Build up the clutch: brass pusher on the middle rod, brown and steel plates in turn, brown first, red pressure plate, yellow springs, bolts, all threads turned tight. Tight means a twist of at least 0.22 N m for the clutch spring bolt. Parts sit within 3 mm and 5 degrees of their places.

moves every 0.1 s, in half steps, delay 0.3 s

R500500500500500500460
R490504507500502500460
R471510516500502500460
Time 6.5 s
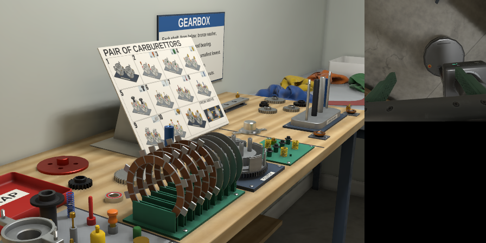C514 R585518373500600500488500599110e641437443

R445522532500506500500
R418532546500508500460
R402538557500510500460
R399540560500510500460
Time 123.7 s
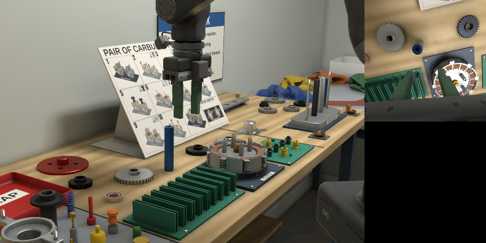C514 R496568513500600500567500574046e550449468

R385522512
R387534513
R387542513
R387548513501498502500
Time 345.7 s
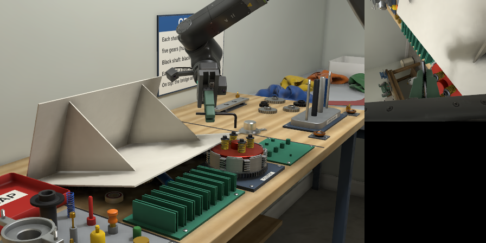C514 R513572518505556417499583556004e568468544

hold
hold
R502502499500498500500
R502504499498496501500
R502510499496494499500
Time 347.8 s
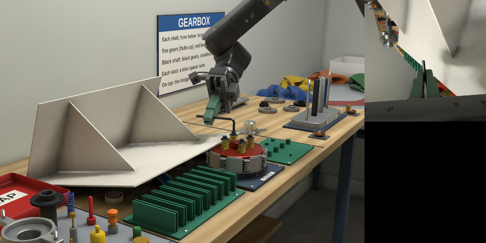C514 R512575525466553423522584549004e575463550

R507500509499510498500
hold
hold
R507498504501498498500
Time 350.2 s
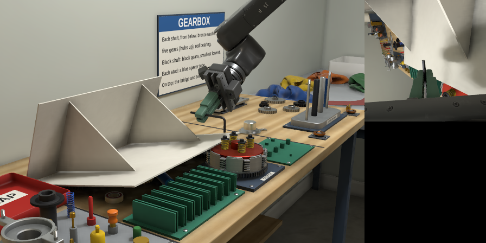C514 R507572520448556435533583545004e581457543

R504504499500498500500
R504508499501496502500
R502510499
R503510503501504502500
R506508507500512500500
R507504509500518500500
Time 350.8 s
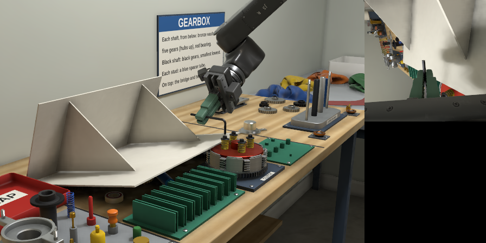C514 R507574520449555434532583546004e580458543

R509500510500522500500
R510498512500524500500
R512500511500526500500
R512500511502526499500
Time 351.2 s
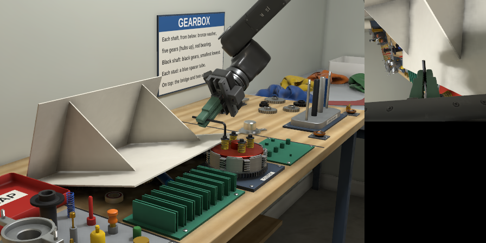C514 R508575521442555440536583542004e580458544

R512500511501524498500
R513500511499524498500
R513500511500526500500
R515498510500526500500
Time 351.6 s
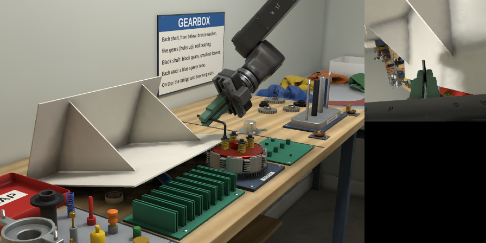C514 R509575524431555453543583535004e584455543

R515498510499526498500
R515500508499524498500
R514498506499522498500
R512498505498514499500
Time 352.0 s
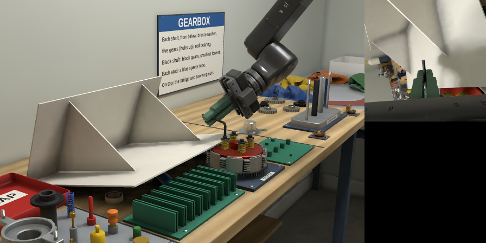C514 R511575526423555467549583526004e587454543

R511498503498508501500
hold
hold
hold
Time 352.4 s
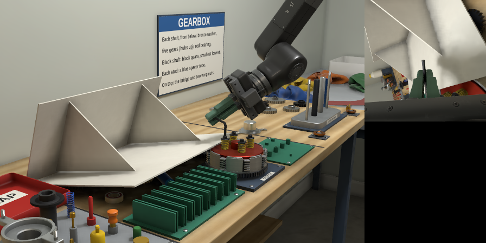C514 R512575527420555477552583519004e588453542

R506498500499500498500
R504498499501496498500
R499498496501488498500
R496498493503484497500
R496498495503486497500
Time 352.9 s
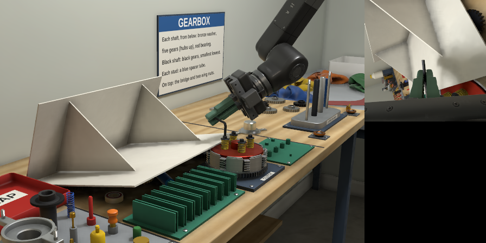C514 R512575527419555477551584519004e588453542

R496498495502490499515
hold
hold
hold
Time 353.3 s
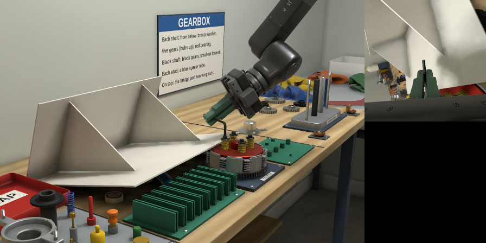C514 R511575526423557471551582526004e588453542

hold
hold
hold
R502498499497498505500
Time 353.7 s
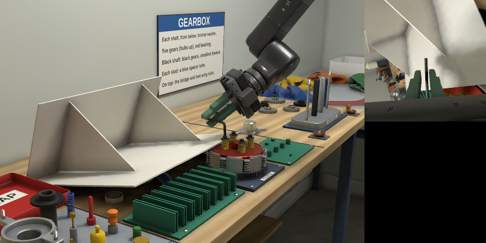C514 R511575526424557470550582527019e588453541

R502498499495496510500
R502498499488494516500
R502496499484492523500
R502496501483490528500
R502494501482490530500
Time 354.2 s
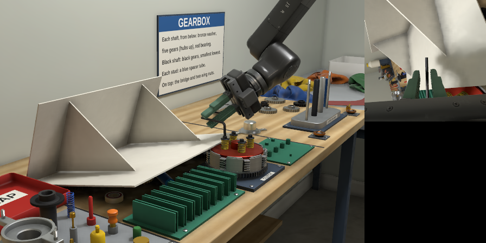C514 R511575525422554467547584526019e586454543

R504494501480490531500
R505494503479490529500
R505494503481490528500
R504494501482492530500
